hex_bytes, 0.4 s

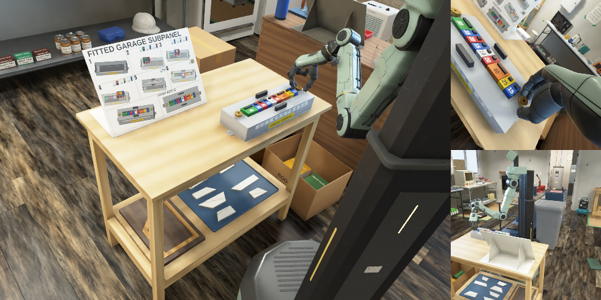R 387 710 1290, 0 100 1, -89 0 45, 29, tips 19 32 149, 31 80 150, 9 80 149, -13 48 80. Base. Camera 797, 7 64 76, 99 -10 0

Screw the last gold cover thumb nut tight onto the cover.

8068068047FE8067F3C828068347FC7FA7DA7FB8007E1800800800800800800800
